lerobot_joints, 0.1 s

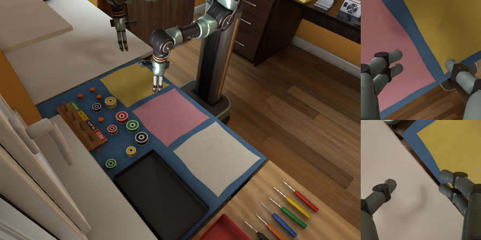R joints 5 -7 94 0 -99 -53, 451 -169 101, 1 12 -99, 59 80 11, 63, tips 0 -45 146, 12 35 147, -12 35 147. L joints 15 -7 80 2 -94 56, 501 153 91, 1 -16 -99, -59 -80 12, 63, tips 0 45 146, 12 -35 147, -12 -35 147. Torso joints 815. Base. Camera 1011 806 837, -46 -44 -77, -73 68 5
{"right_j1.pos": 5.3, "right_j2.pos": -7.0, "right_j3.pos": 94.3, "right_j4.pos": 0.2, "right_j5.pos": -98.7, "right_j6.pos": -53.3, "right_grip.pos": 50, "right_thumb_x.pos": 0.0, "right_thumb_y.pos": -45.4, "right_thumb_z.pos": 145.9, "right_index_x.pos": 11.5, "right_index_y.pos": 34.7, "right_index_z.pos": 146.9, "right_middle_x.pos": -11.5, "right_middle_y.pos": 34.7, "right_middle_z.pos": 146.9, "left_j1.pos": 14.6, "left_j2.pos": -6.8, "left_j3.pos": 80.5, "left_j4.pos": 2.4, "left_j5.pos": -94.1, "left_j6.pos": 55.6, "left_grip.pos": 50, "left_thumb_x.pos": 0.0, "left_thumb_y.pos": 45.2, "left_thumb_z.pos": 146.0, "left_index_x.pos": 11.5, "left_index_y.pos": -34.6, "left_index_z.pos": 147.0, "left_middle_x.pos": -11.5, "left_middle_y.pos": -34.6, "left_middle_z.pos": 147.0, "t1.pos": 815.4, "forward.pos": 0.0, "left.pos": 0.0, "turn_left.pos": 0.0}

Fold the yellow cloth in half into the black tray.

{"right_j1.pos": 7.0, "right_j2.pos": -7.3, "right_j3.pos": 90.6, "right_j4.pos": 1.4, "right_j5.pos": -96.1, "right_j6.pos": -44.9, "right_grip.pos": 41, "right_thumb_x.pos": 0.0, "right_thumb_y.pos": -36.4, "right_thumb_z.pos": 145.9, "right_index_x.pos": 11.5, "right_index_y.pos": 30.7, "right_index_z.pos": 146.9, "right_middle_x.pos": -11.5, "right_middle_y.pos": 30.7, "right_middle_z.pos": 146.9, "left_j1.pos": 15.0, "left_j2.pos": -7.0, "left_j3.pos": 79.1, "left_j4.pos": 3.2, "left_j5.pos": -92.5, "left_j6.pos": 47.5, "left_grip.pos": 41, "left_thumb_x.pos": 0.0, "left_thumb_y.pos": 36.2, "left_thumb_z.pos": 146.1, "left_index_x.pos": 11.5, "left_index_y.pos": -30.6, "left_index_z.pos": 147.0, "left_middle_x.pos": -11.5, "left_middle_y.pos": -30.6, "left_middle_z.pos": 147.0, "t1.pos": 815.4, "forward.pos": -0.1, "left.pos": -0.2, "turn_left.pos": 0.0}
